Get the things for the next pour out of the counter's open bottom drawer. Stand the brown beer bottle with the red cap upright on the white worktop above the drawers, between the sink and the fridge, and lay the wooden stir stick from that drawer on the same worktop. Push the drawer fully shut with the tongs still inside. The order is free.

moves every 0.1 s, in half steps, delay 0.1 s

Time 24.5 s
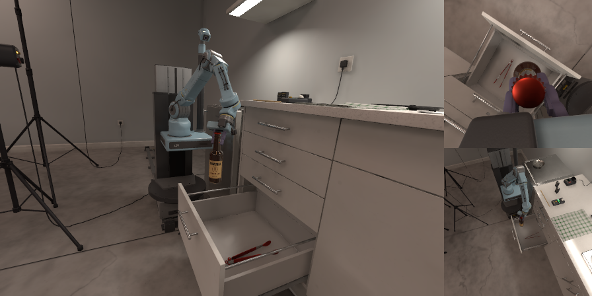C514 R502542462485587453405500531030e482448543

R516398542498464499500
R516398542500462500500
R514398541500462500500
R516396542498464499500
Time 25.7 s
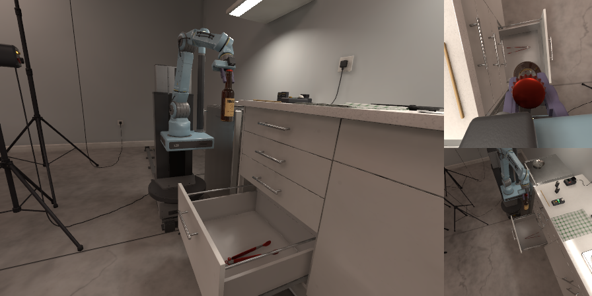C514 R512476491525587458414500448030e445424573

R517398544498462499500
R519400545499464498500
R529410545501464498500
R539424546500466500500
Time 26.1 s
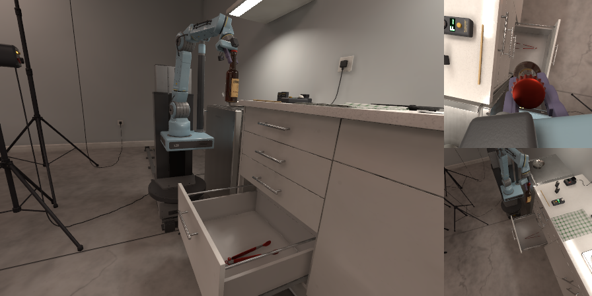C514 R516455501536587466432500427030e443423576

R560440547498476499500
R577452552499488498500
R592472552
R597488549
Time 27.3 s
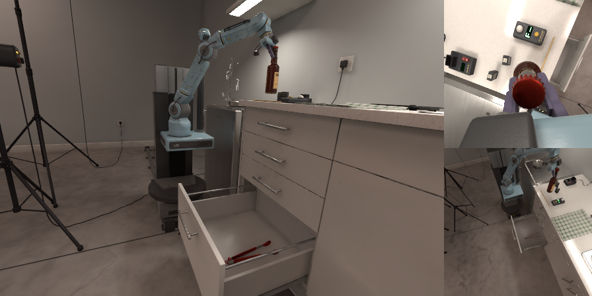C514 R570448528541586471441501420030e478436567

R509532506
R499524502
R496512499499500502500
hold
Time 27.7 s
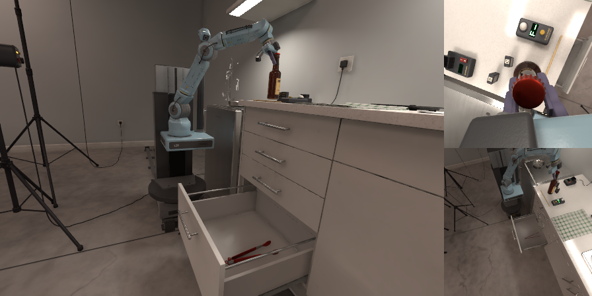C514 R571454529541587471441501419030e477435568

hold
hold
hold
hold
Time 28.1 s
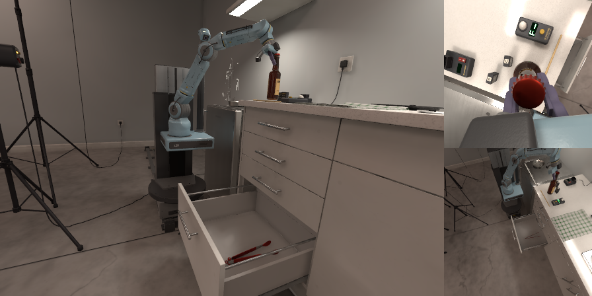C514 R571454529540587471441500419030e477435568

R498498501
R498502501
R500506500
R500508500
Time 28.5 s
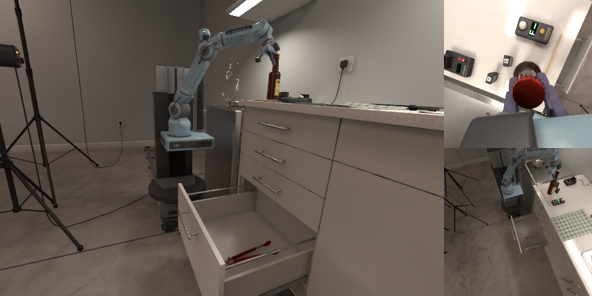C514 R571455529540587471441500419030e477435568

R498508501
R498506501
R498506501
R500510500
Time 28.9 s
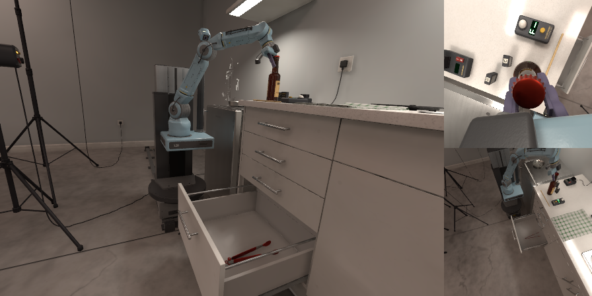C514 R571456529541586470441500419030e476434568

R500498500
hold
hold
hold
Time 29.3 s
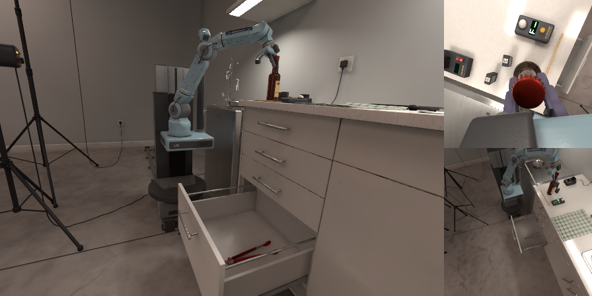C514 R571456529540587471441500419030e476434568

hold
hold
R500500500500500500522
hold
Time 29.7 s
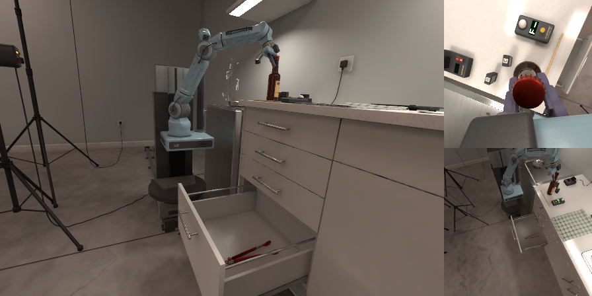C514 R571456529540587471441500419030e476434568

hold
hold
hold
hold
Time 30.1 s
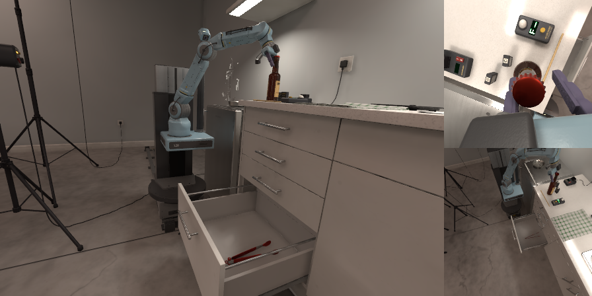C514 R571456529540587471441500419052e476434568

hold
hold
R493484504
R486466513
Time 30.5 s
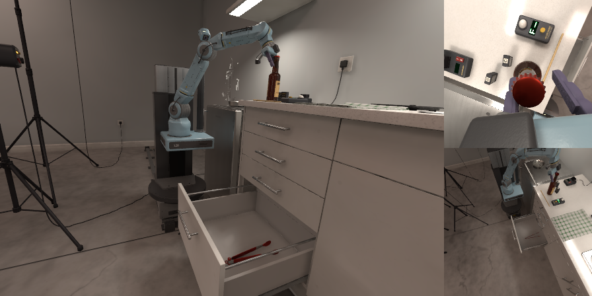C514 R571455529540587471441500419052e476434568

R478450519
R473444522
R462444517500498500500
R453452506501496498500
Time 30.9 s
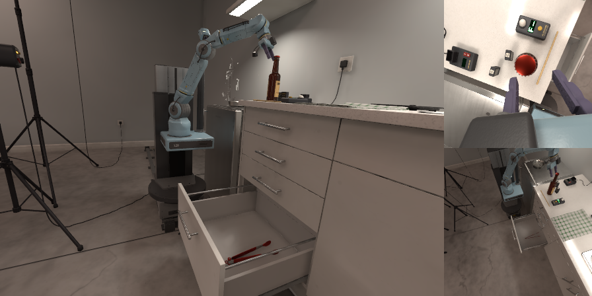C514 R565444533541587471441500419052e473432571

R433468486499494496500
R415486471499490496500
R405496460499486496500
R406502456500486494500
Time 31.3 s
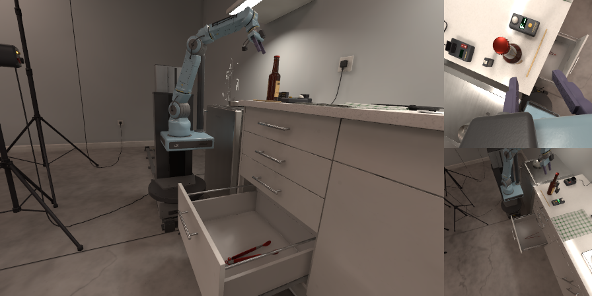C514 R548440528545585474447502415052e456426574

R402504455500488494500
R404506455500488494500
R408514456500486494500
R411524455500486494500
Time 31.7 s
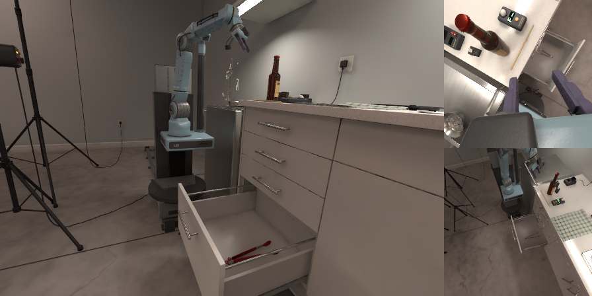C514 R527442519552582478457504410052e441422581

R413538456500486494500
R420552458499486496460
R432566461499486496460
R440578463500484494460
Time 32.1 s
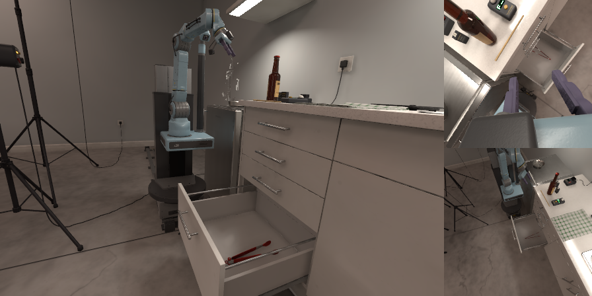C514 R509453510558580484467505406043e435421585

R451586468498486493460
R456594470497488495470
R460596471499488496500
R462594473500486494500
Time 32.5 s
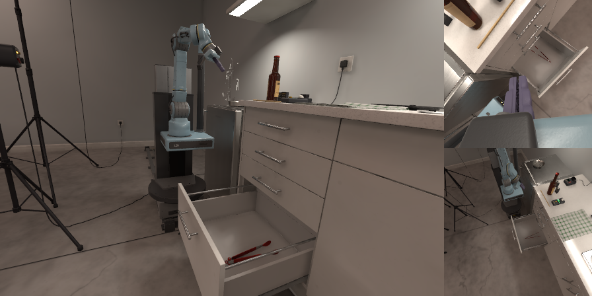C514 R499473504563577490477506403000e435422582

R464594474500486494500
R462596471499488496500
R462596471499488496500
R460596473499486496500
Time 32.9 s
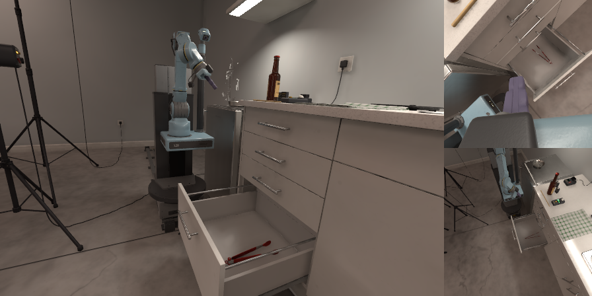C514 R491494498567574496487506401000e438423571

R462594473499486496500
R464594474500488494500
R462596473500488494500
R460596471499486496500
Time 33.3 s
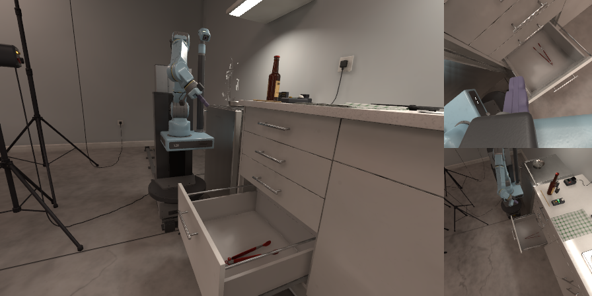C514 R482515492571571503498506400000e440428553

R462594473499486496500e504542408
R464594474498488493500
R464594474500488494500
R462596473500488494500
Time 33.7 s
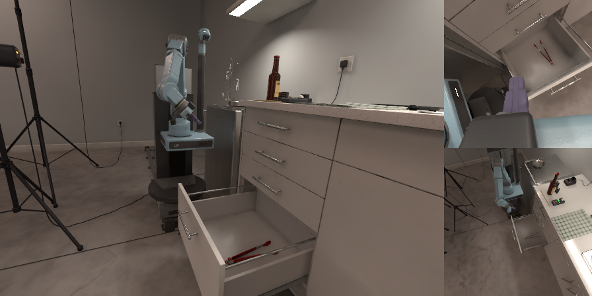C514 R474536486573568510508506400000e439439533

R462596473499486496500
R462596473499486496500e455572415
R462594473500488494500e430578421
R462592473500488494500e416584429
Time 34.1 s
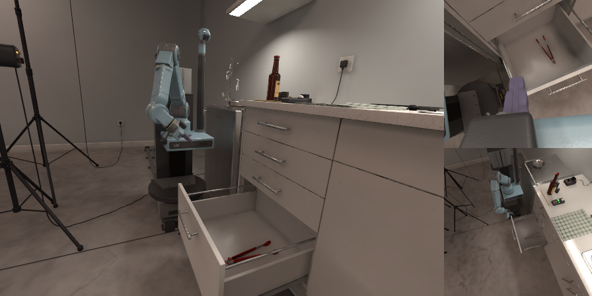C514 R466557480574564517519505402000e428455514

R464594474500488494500e411590439
R462594473497488495500e411598447
R462594473499488496500e411604455
R464594474500488494500e417612463
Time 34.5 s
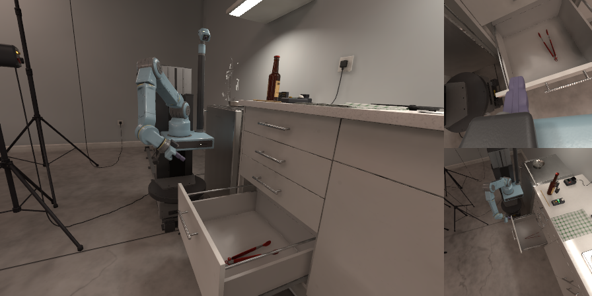C514 R457578474575561524529503404000e408477502

R465596476500488494500e425618471
R469598477500488494500e435624478
R480600482497488495500e446626485
R489604489499488496500e459628491
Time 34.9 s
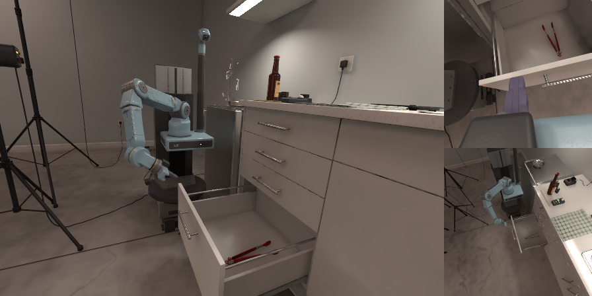C514 R451599469575558531538501407000e394504497

R499606496
R508602500
R515592506e502586501
R516574509e499574504
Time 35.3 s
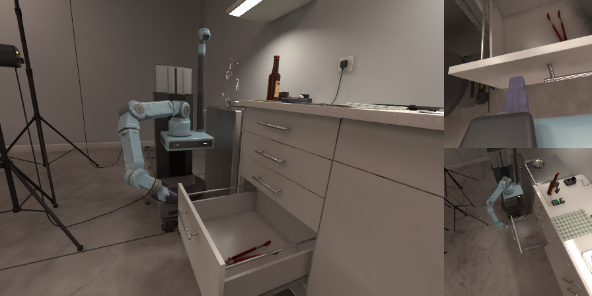C514 R452621469575557534541501409000e393527495

R514554508
R511532505
R506514502498500499500
hold
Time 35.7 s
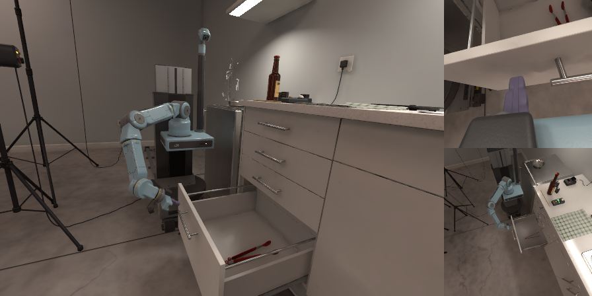C514 R454630470575557534541500409000e394535496

hold
R513500506
R525500513
R535500516
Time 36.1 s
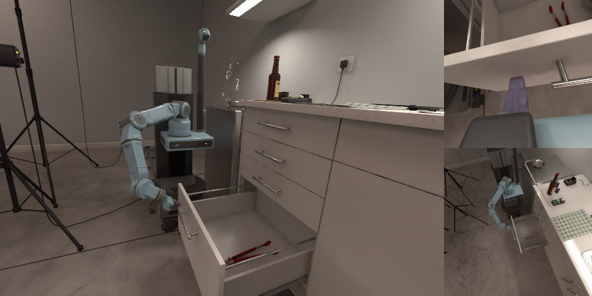C514 R457630471575557533541500409000e395535495

R537498516
R548500523
R566500530
R581500538
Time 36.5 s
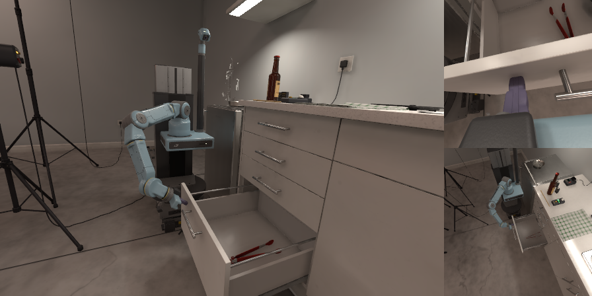C514 R467630476575558533540500409000e398535494

R588498543
R595498547
R595498547
R593500546e555506488
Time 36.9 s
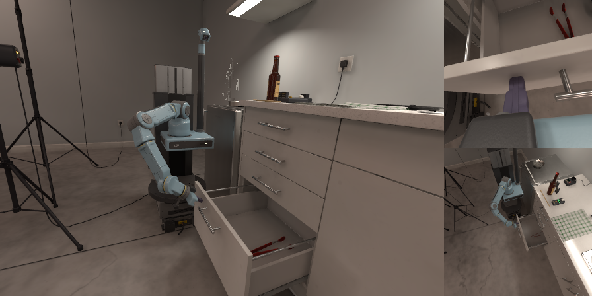C514 R486630484575557533541500409000e406536492

R591500545e555508490
R595500547
R595500547502500501500
R591500545
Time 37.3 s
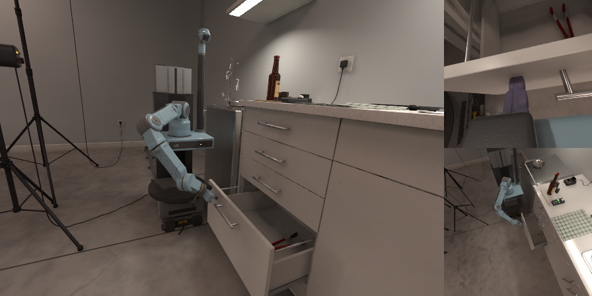C514 R506630493575557533540500408000e418538490

R591500545
R593500546
R593500546
R592500544
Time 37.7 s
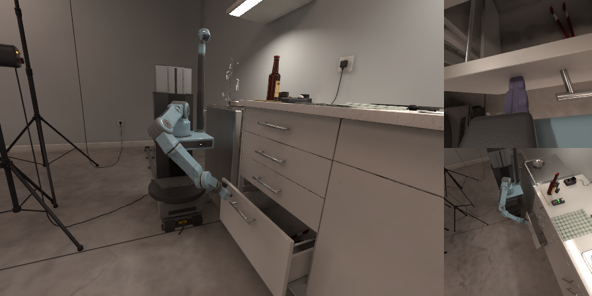C514 R526630502575557533540500408000e432542489

R590500543
R584500541
R575500537
R555500527
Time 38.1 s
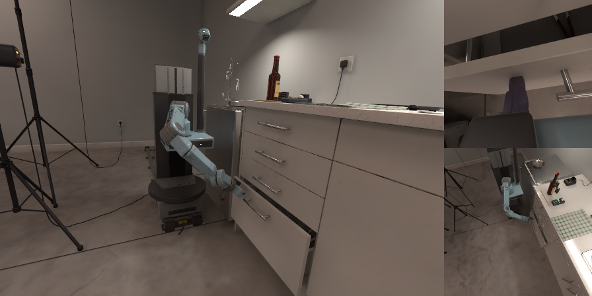C514 R544630509575557533540500409000e446545491

R535500518
R517500507
R506500502
hold
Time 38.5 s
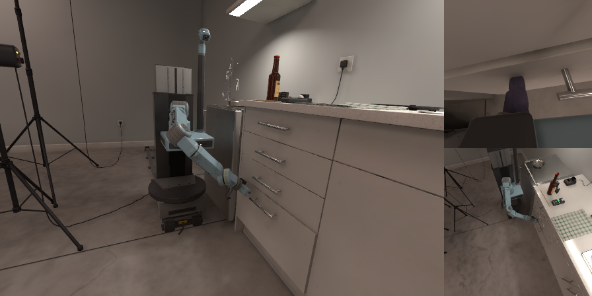C514 R549630512575557533540500409000e451546492

hold
hold
R502500501
R506500502
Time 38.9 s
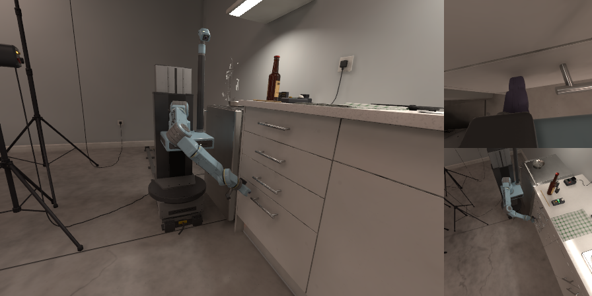C514 R549630512575557533540500409000e451546492

R507500504
R507500504
R507500504
R509500505
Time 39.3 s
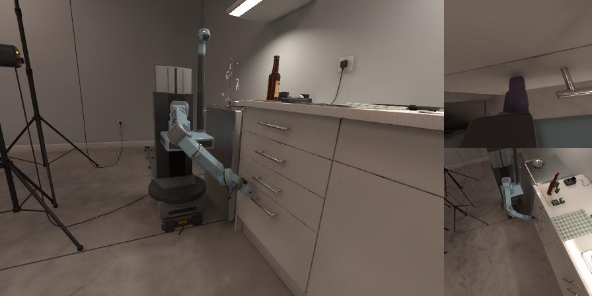C514 R550630513575557533540500409000e452546493

R509500505
R509500505
R500500500
hold
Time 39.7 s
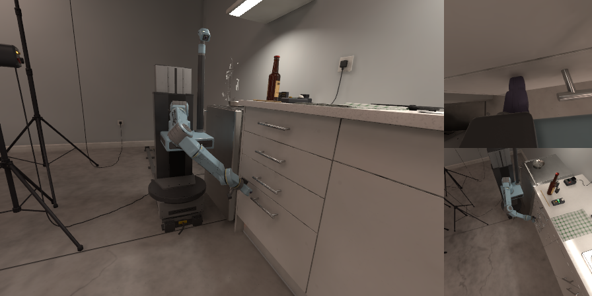C514 R551630513575557533540500409000e452546493

hold
hold
hold
hold
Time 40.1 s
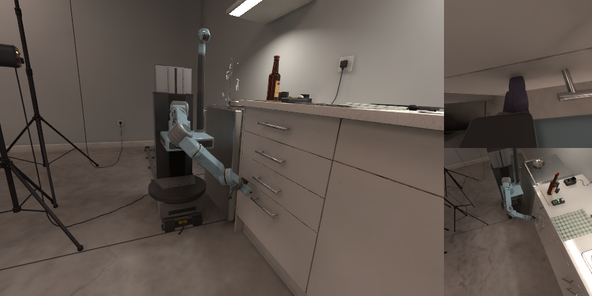C514 R551630513575557533540500409000e452546493

R487498494
R469496485
R447490473
R432486467500500500540
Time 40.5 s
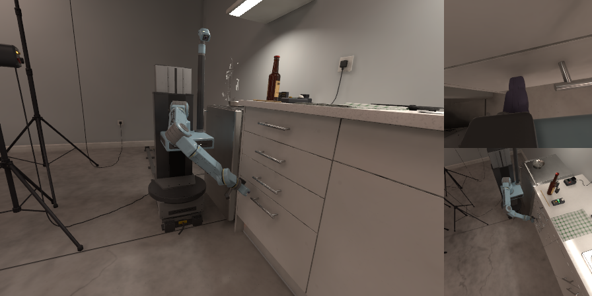C514 R544628510575557533540500408000e446545491

R423482463500500500540
R423480464500500500540
R430478467500500500540
R441482474500500500540
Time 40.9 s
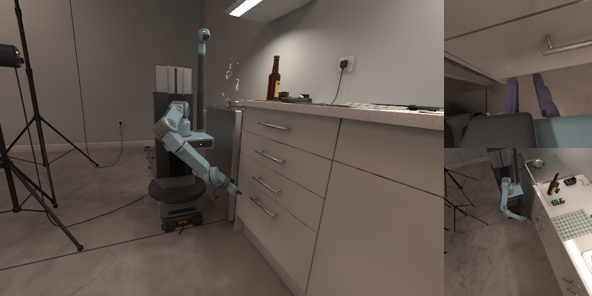C514 R528624502575557533540500408038e431539489

R459486483500498500534
R475492487
R489496493
hold
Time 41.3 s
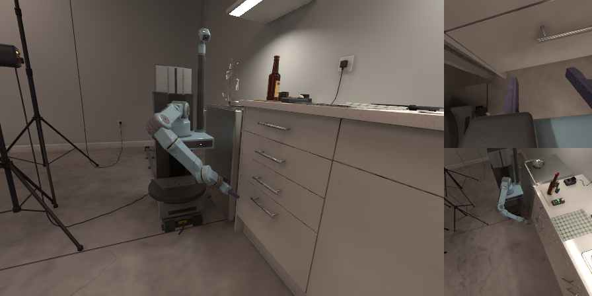C514 R521622499575557533541500409072e426536489

hold
hold
hold
hold
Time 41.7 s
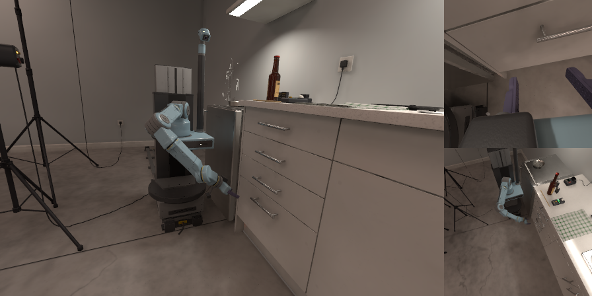C514 R521622499575557533541500409072e426535489

hold
hold
hold
hold
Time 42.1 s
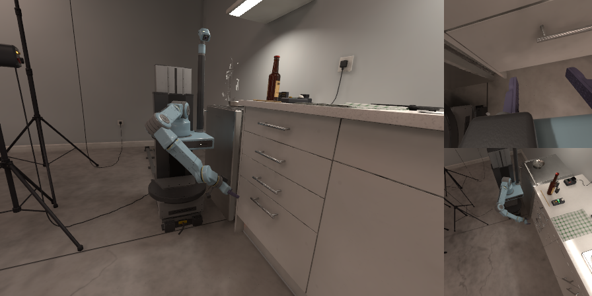C514 R521622499575557533541500409072e426536489

hold
hold
hold
hold
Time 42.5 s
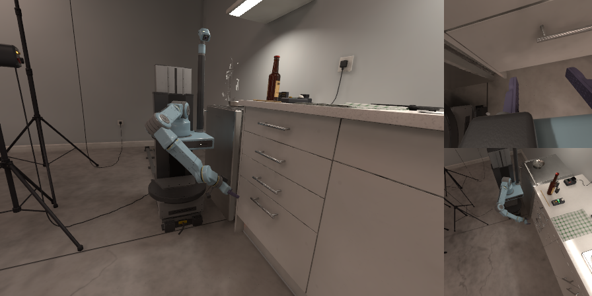C514 R521622500575557533541500409072e426536489

hold
hold
hold
hold
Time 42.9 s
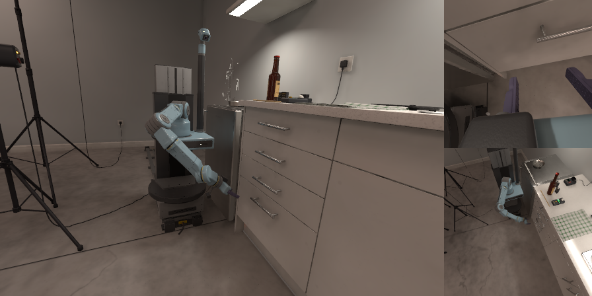C514 R521622500575557533541500409072e426536489

done
